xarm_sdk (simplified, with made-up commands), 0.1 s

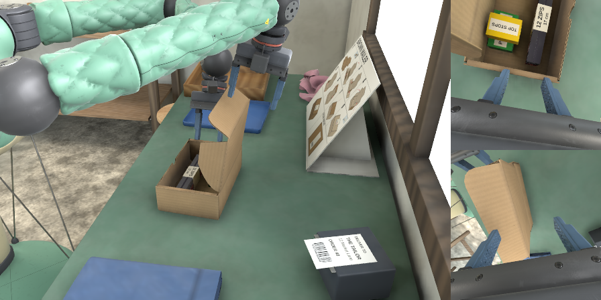R 884 -3 265, -21 0 -98, 98 -1 -21, 88. L 739 124 79, 0 -45 -89, -100 1 -1, 53. Base. Camera 1055 -878 650, -22 83 -51, 97 25 -1
right.set_servo_cartesian([884.4, -3.1, 264.5, -168.1, 0.2, 89.7])
right.set_gripper_position(681)
left.set_servo_cartesian([739.2, 123.6, 78.6, -179.7, -26.7, -90.5])
left.set_gripper_position(411)
base.move(0.0, 0.0, 0.0)

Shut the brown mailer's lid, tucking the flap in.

right.set_servo_cartesian([869.4, -4.8, 246.7, -167.8, 0.1, 89.7])
left.set_servo_cartesian([737.2, 123.0, 69.3, -180.0, -26.0, -90.7])
left.set_gripper_position(413)
base.move(-0.1, 0.1, 0.0)
